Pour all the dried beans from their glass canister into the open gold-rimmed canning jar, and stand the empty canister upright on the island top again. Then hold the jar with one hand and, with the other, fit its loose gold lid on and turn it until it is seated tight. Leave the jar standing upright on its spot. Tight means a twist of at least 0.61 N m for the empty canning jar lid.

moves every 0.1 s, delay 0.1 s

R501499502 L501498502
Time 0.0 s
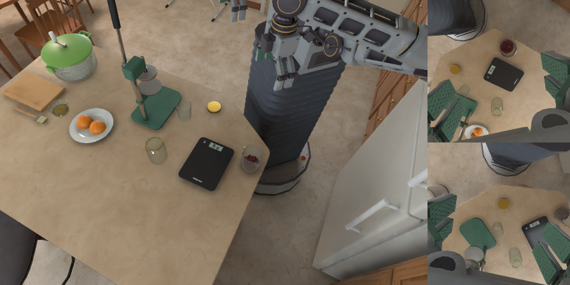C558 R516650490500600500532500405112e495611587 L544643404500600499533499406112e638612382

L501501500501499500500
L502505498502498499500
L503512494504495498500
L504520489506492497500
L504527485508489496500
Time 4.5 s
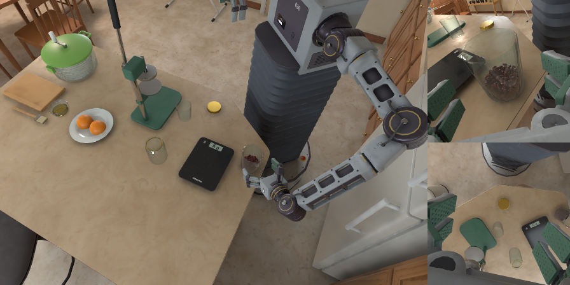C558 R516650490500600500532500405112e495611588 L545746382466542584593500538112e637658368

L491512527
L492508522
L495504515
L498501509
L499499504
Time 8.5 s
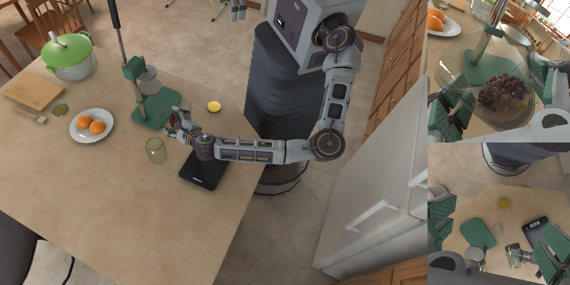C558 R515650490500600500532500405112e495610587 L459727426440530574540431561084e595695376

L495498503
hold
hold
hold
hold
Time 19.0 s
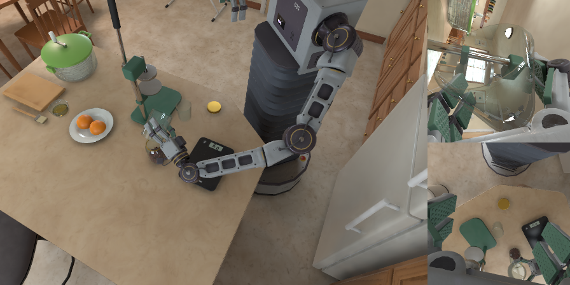C558 R516650490500600500532500405112e495610587 L447715411441476577469419451084e577704388

L502492498492499503500
L502490497487498504500
L503488494484498506500
L503489491483499507500
L503491489483499507500
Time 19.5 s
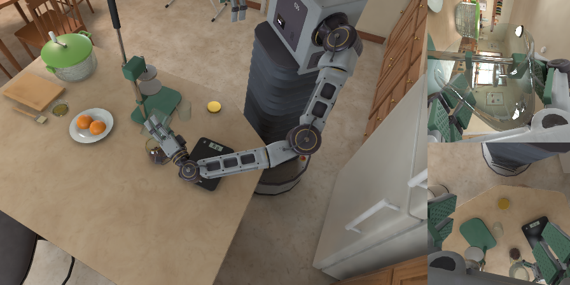C558 R516650490500600500532500405112e495610587 L447712408440487579478408468084e579700384

L503493486482498507500
L504495484482498506500
L504496482483498506500
L505498480482498507500
L505499479482499507500
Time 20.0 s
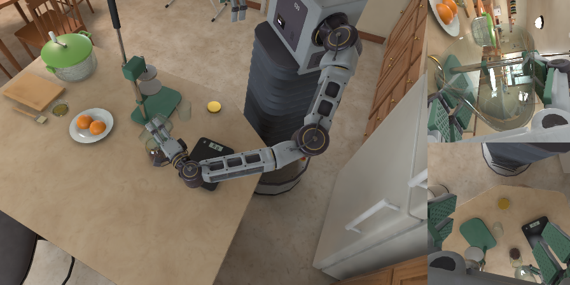C558 R516650490500600500532500405112e495610587 L449711398438506578490400500084e582693379

L505501477482499507500
L505503476483498507500
L505504476483498506500
L505505476482498506500
L505508477482498507500
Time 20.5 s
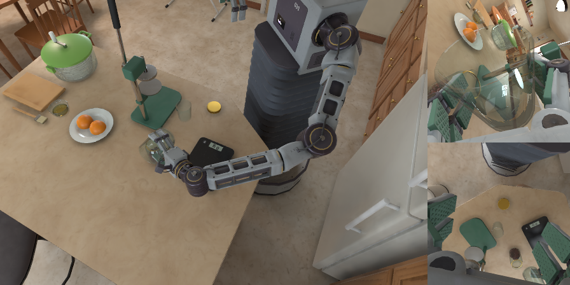C558 R516650490500600500532500405112e495610588 L451713383434525570503407536084e585687375

L505510476482498507500
L505513476482498507500
L505515476483498507500
L505516477483498507500
L505516476482498507500
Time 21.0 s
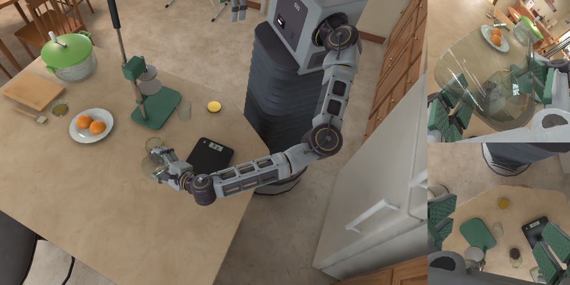C558 R516650490500600500533500405112e495610588 L453721371428536559512423562084e588686374

L505516478482498506500
L505517480482498506500
L504517483482498507500
L503516486483498507500
L503517488482498507500
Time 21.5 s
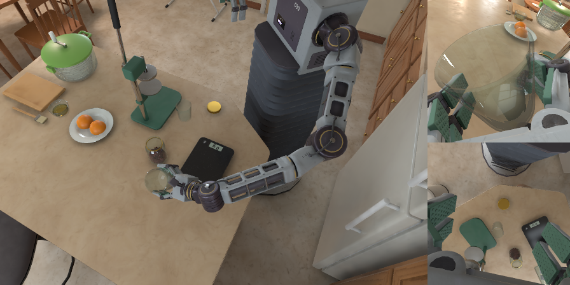C558 R516650490500600500532500405112e495611588 L455731359421544543518450584084e592688373

L503516490482498507500
L503516491482498507500
L502516493483498507500
L502517495483498507500
L502517498485498506500
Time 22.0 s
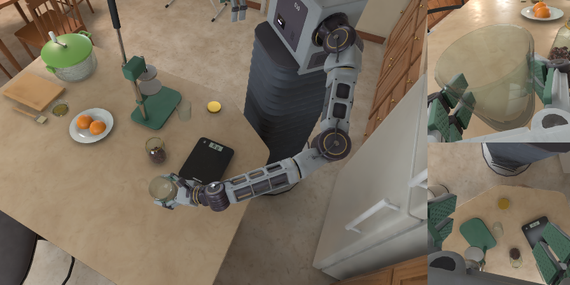C558 R516650490500600500532500405112e495611588 L456741354414544526519482596084e597692374

L502516499488498505500
L502515500492499503500
L501513501495499501500
L501509501
L501504501500500500500
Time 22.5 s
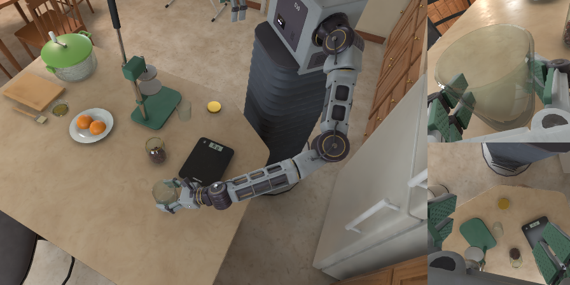C558 R516650490500600500532500405112e495611588 L456750353411542516518500598084e599697376

L502504501
hold
L501504501501500499500
hold
hold
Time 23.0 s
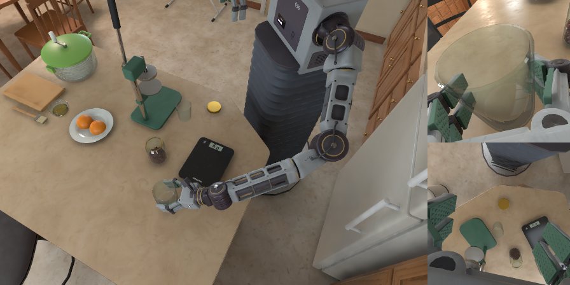C558 R516650490500600500533500405112e495611587 L456750353410541516518501598084e598698377

L500498501500500500500
hold
hold
hold
L502498502
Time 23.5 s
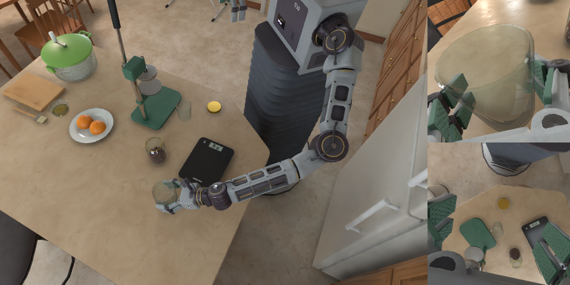C558 R515650490500600500533500405112e495611587 L455750352410541516518501598084e599698377

L501497502
hold
hold
hold
L501497501500500500528
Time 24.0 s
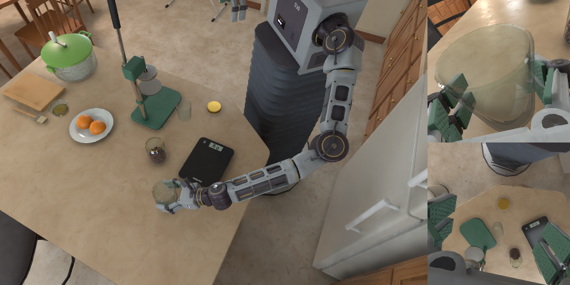C558 R516650490500600500532500405112e495611588 L455750352410542516518501598084e599698377

hold
hold
L501498502
hold
hold
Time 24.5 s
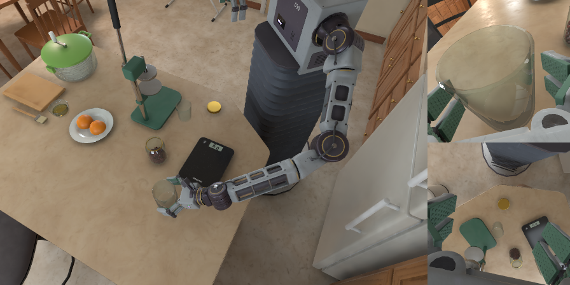C558 R516650490500600500532500405112e495611588 L455750352410542516518500598112e599698377

hold
hold
R500504500 L503499501500500499500
R499512499500499500500 L504497501501500499500
R497523497500497500500 L505484501
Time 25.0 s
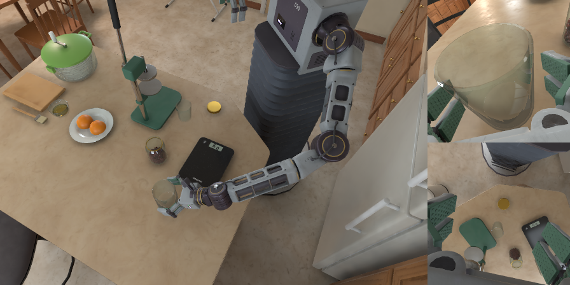C558 R515652489500600500533500405112e495611587 L456750352411542516518500598112e599698376

R495533495500497500500 L505470501
R494541492499497500500e490516493 L506458500
R493547491499496500500e490517491 L506455503
R492548491500496501500e490518489 L505457510500500501500
R492549491500497501500e490520488 L504463520500499502500
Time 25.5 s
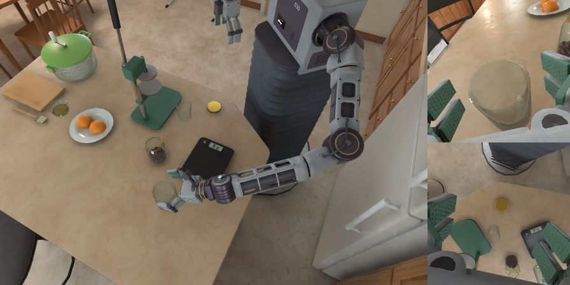C558 R512673485501600500539500408112e491618584 L459733353411542516517499598112e605688371

R493545491499498500500e491519489 L502472530500498503500
R493541492499498500500 L500479536500497504500
R494532494 L499486533500497503500
R497519497499499501500 L500492521500499502500
R499509499 L501495513500500502500
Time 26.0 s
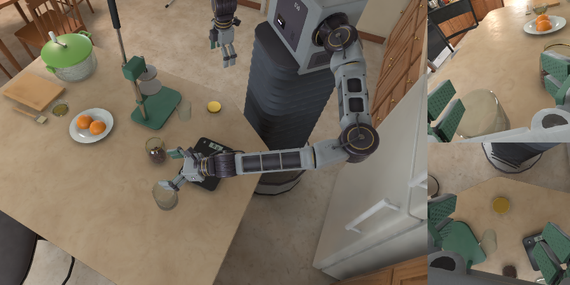C558 R508695480500600500542500409112e486627579 L459722368408537512513500599112e610677367

R500506499 L501498511501499501500
R500506499500499500500 L500497511
R499507500 L500496511500499501500
R499507500 L500497512
R499507500 L500497511
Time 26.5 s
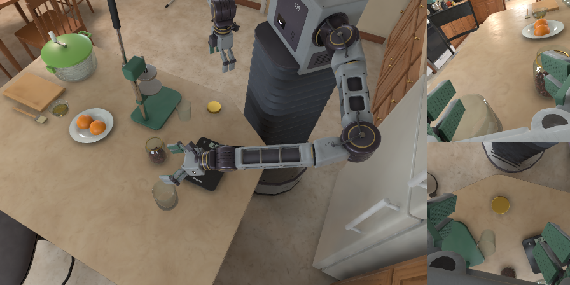C558 R507700479500600500543500410112e486630577 L459722372407535511511499599112e610674367

R499507500 L501497511500499501500
R499507500 L501497512
R500507499 L501498513500499501500
R500507499500499500500 L501498512500499501500
R499508499 L501498513500499502500
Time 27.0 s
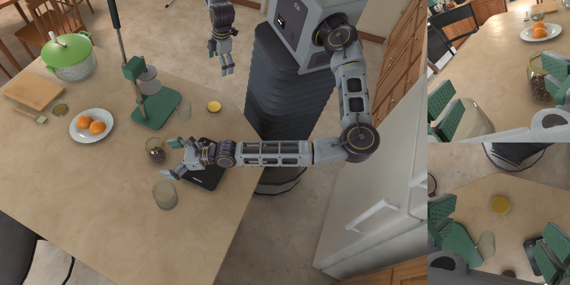C558 R507704478500600500543500410112e485632576 L459721377407534510510499599112e611677367

R498511499 L501499515500499502500
R498514498499499500500e499504495 L501502518500498502500
R498515498e499505494 L500501519500498502500
R498514498 L501502518500498502500
R498514498 L501500519500498502500e499521509
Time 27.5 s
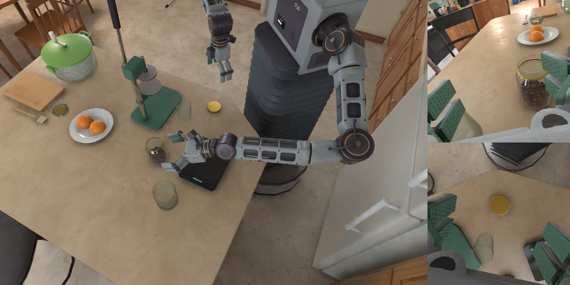C558 R505712476500600500545500411112e484634574 L459722385405531508508500600112e613688371

R497518497500499500500 L501503521500498502500
R495530494 L500505528500498503500
R493541491500499500500 L500510534500497504500
R493543491 L500508528
R494536493499499501500 L501505517500498502500
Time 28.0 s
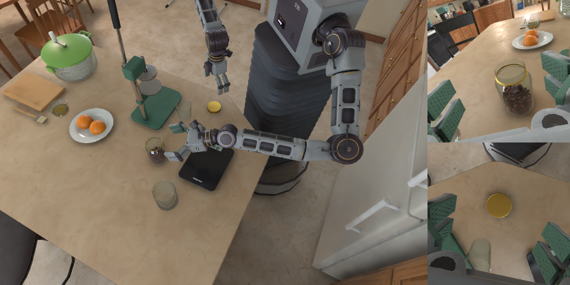C558 R502728472501600501546500411112e483642568 L458726399404526504504499600112e614705379

R496525495 L501501509
R498516498
R500506499
R501501501
hold
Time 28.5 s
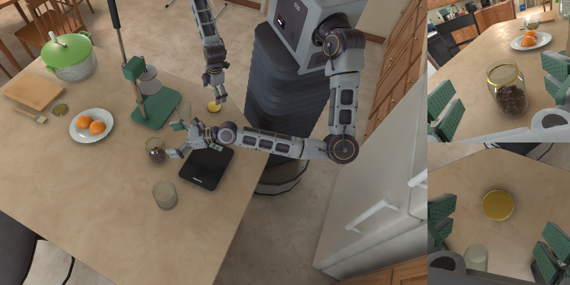C558 R500739470500600500547500412112e482648564 L458727402403525503503500600112e614711384

hold
hold
hold
R501497502
hold
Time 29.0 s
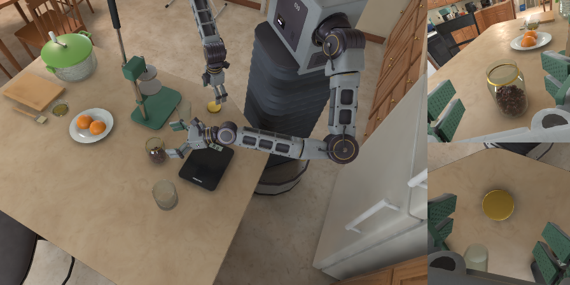C558 R500739470500600500547500412112e482648564 L458727402403525503503500600112e614711384

hold
hold
R501502502500499500495 L499500502500502500500e496499499
R500507501500499500484 L497501502500505500500e493494496
R500512501 L494503501500507500500
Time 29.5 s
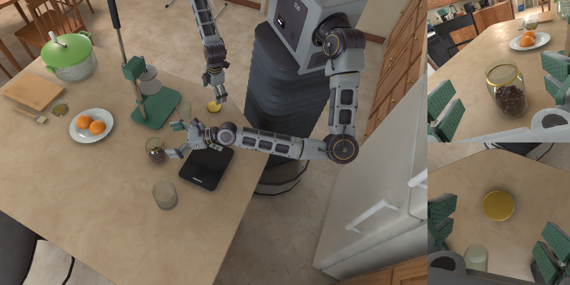C558 R500739470500600500548500412108e482648564 L458727402403525505505499600112e614711384

R500514501 L492504502500509501500
R500515501500500499492 L492505502500509501500
R500511501 L494502503500508500500
R500507502 L496501504500506500500
R500506502 L497501502500505500500
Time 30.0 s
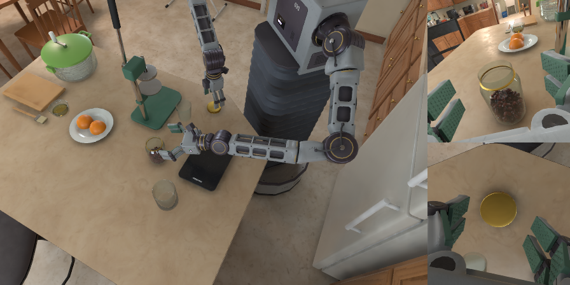C558 R500747470501600500548500412088e482652563 L453730402405524519519499598112e607699376

R501506502 L498502500500504500500
R501506501 L497500500500504500500
R501506501 L496502504500505500500
R500506501 L497500502499505500500
R500507501e501502495 L498502499499505500500e488483496
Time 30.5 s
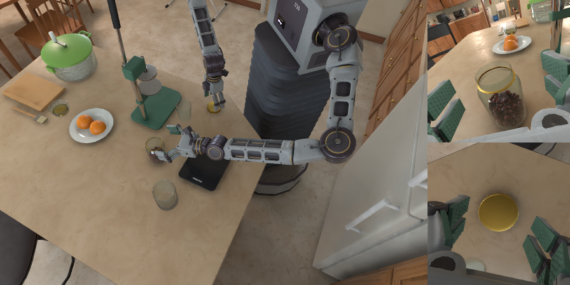C558 R500751470501600500548500412088e482654562 L451732402407524527527499596112e600688372

R500510501 L494505499500506500500e475474497
R501513501 L490512502500508500500e463475501
R501514502 L485513502499508501500e461480505
R500512502 L485519505499506500500
R500510501 L487521507
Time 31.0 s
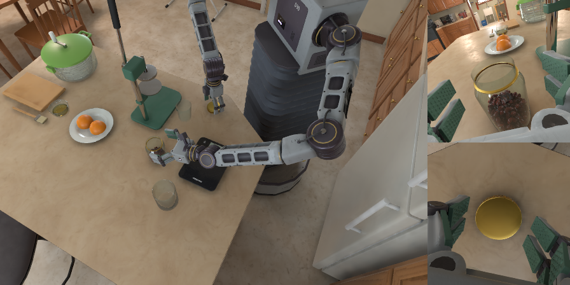C558 R500758470501600500548500412088e482657560 L446738401410523538539500592112e589677371

R501505501 L490517507
L494512506
L497507504
L499503502
R500499501
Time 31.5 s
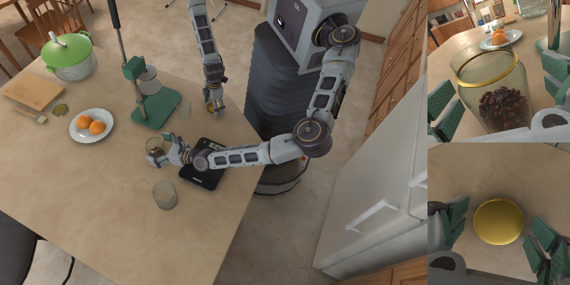C558 R500760470501600500548500412088e483659560 L442746403411524539540500592112e580681375

hold
L501498502
hold
R501499502500500500466 L501498502500500500460
L501498501500500500460
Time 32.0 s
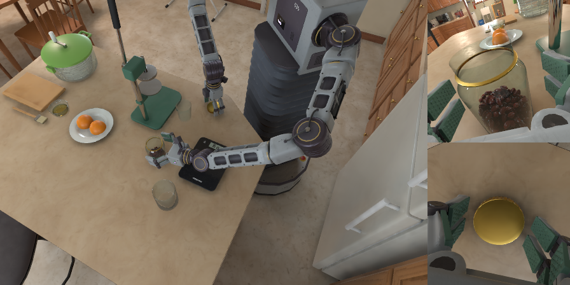C558 R500760470501600500548500412088e483659560 L441746403411524538539500592112e580682375

L501498501500500500460
L501498501500500500461
R500498501
hold
hold
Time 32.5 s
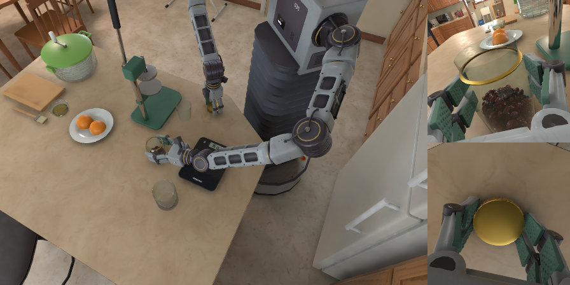C558 R500760470501600500548500412065e483659560 L441746403411524538539499592078e580681375

hold
hold
R501495501
R500490500
R498482497
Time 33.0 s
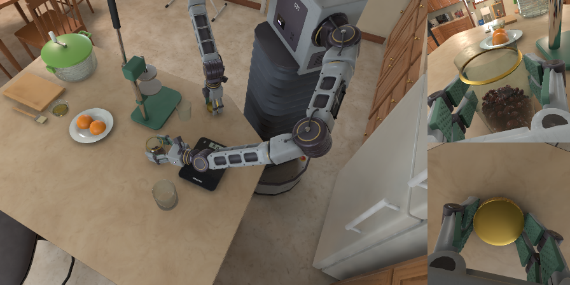C558 R500759470501600500548500412065e483658560 L441746403411524538539499592078e580681375

R494475492
R489468485 L501496502
R485464480 L502494503
R481462475 L506491506
R480462473 L511488510
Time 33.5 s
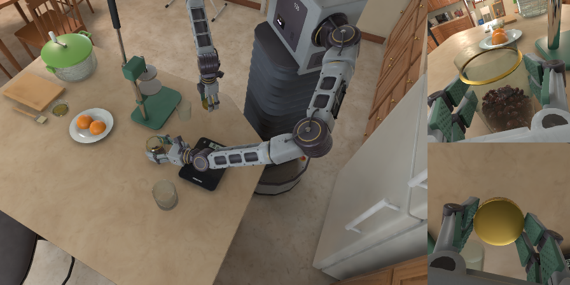C558 R494744462501600500548500412065e483653558 L442746404411524538539499592078e581681375

R479461472 L518489517
R480462472 L524492523
R479464472 L529495527
R478468471 L531497529500501500500
R480478473 L528498526
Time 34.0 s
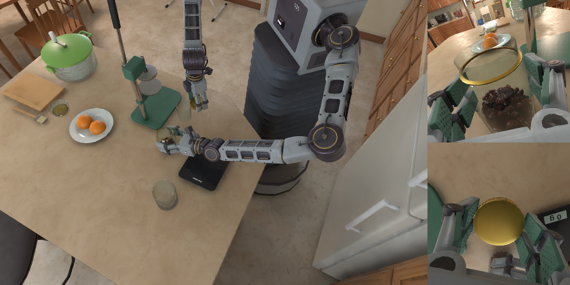C558 R482725446501600501548500412065e486648547 L454742414411524538539500592078e592684372

R482487476 L523498523
R483492478 L521499522
R484495479 L519498520
R485498480 L519498519
R486500482 L517498517
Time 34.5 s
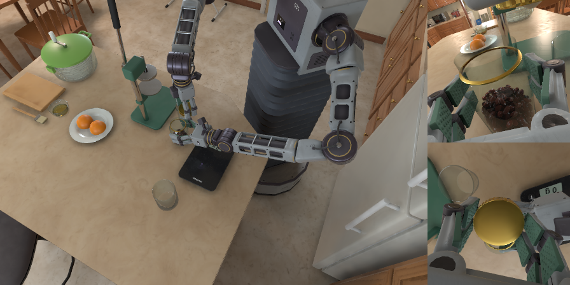C558 R472719432502600501547500412065e492649532 L465742425411524539540500592078e605693373

R489501487 L513498513
R493500492 L509497510
hold
R500499501
hold
